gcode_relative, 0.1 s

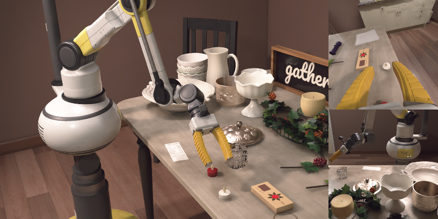R 314 -609 100, -4 -80 -60, -100 4 2, 56. Camera -337 -1812 867, 34 86 -39, 92 -39 -7

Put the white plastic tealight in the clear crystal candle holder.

G91 G1 X-2.4 Y-4.8 Z-3.5 A-0.2 B-0.5 C-1.1 S55.2
